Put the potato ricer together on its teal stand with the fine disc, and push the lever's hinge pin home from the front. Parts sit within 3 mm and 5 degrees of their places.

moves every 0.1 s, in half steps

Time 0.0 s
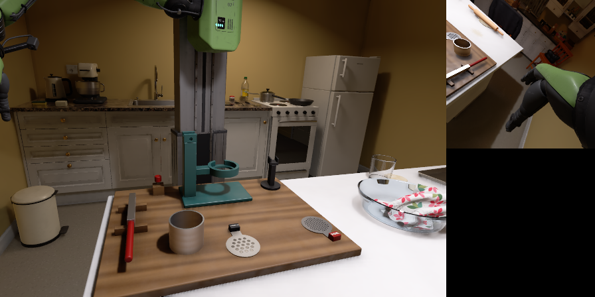C517 R386526380500600500545500411096t515488623i521606624m504606625r487607622e387434457

hold
Rm500498500
Ri498500500m500481499r500489501
Ri496500500m500456485r500458494
Ri495500500m502446462r502437467
Rm502460457r503451448
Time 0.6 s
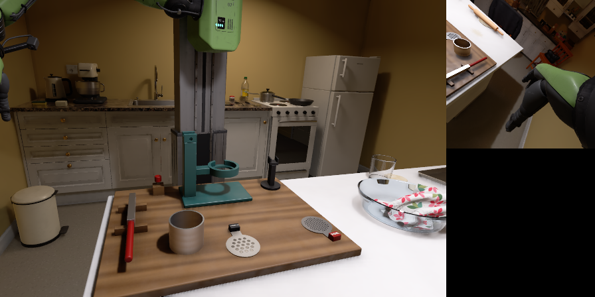C517 R386526380500600500545500411076t515488623i517605624m505552598r489549601e387434457

Ri498500500m502484470r502480459
Rr501497480
Rm500499494r500499493
Rm500500496r500500495
B500500503
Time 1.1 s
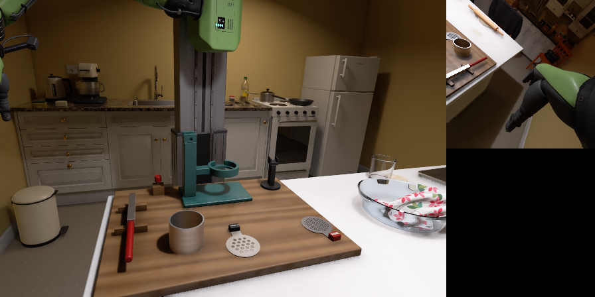C517 R386526380500600500545500411072t515488623i515605624m506543576r490540568e387434457

B500500511
B500500522
R504500498 B500500534
B500500544
B500500554
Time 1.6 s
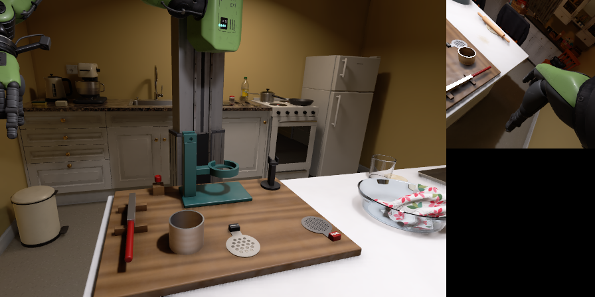C517 R405526371500600500554500416072t515488623i515606624m506544575r490540566e395434448

R504498498 B500500562
R504498501 B500500569
B500500575
B500500579
B500500582
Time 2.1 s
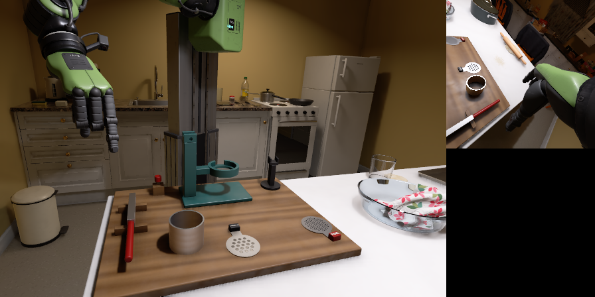C517 R453526356500600500574500433072t515488623i515606624m506544575r490540566e422434429

B500500583
R502498501 B500500582
B500500580
B500500577
B500500573
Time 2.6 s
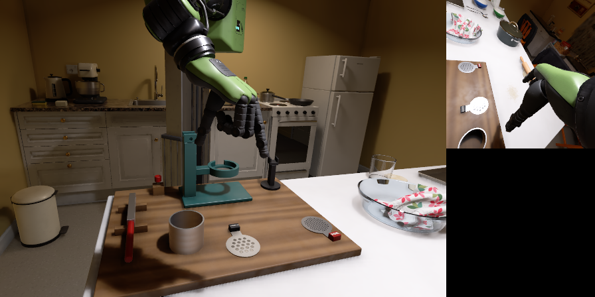C517 R508526355500600500590500457072t515488623i515606624m506544575r490540566e458434416

R499500502 B500500566
B500500557
R497500500 B500500548
B500500538
B500500528
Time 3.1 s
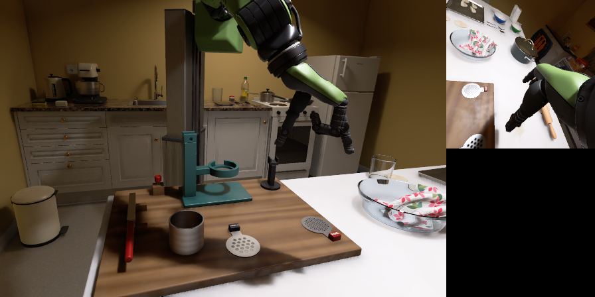C517 R542526362500600500597500474072t515488623i515606624m506544575r490540566e484434413

R497500500 B500500516
R496500499
hold
hold
hold
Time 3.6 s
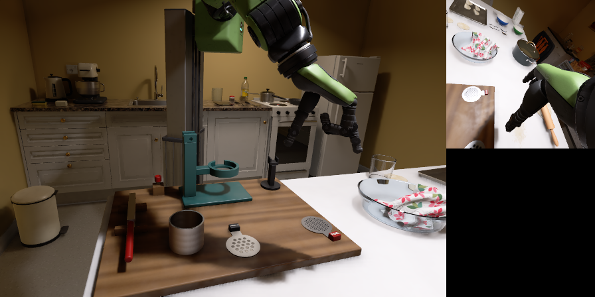C517 R545526363500600500597500476072t515488623i515606624m506544575r490540566e488434413

hold
hold
R496516505497506495500t500505501i500495501
R491532508492512491500t500512501i500489501
R486546514488518486500t500513501i500488501
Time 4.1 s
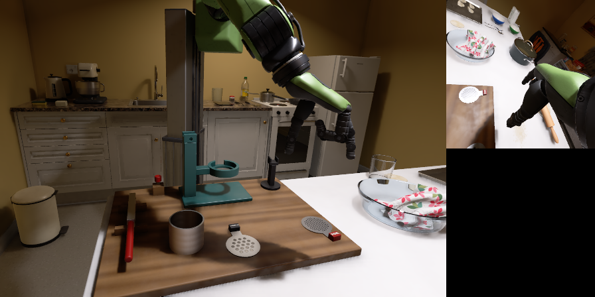C517 R544531364504600496595495470059t515497624i515596625m506544575r490540566e484437413

R485554519485524483500t500513500i500486500
R487560526482528484500t500512500i500487500
R492560529482530484500t500513500i500487500
R501556531483532486500t500513500i500487500
R508556529485536490500t500511500i500488500
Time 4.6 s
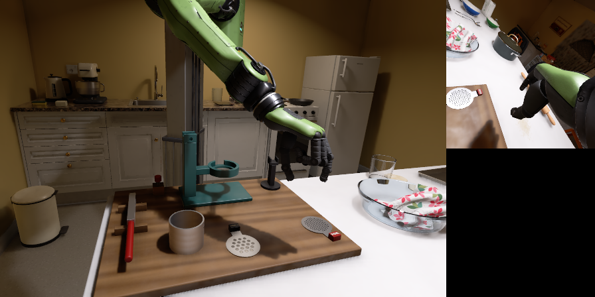C517 R542545370514597479583476449029t515516624i515576625m506544575r490540566e466456419

R513556528487538494500t500509500i500496500
R523556526490538500500t500507500i500496500
R534556522495538503500t500502500i500497500
R544558519501540508500t500499500i500499500
R552558515507538513500t500507499i500492499m500500498r500500498
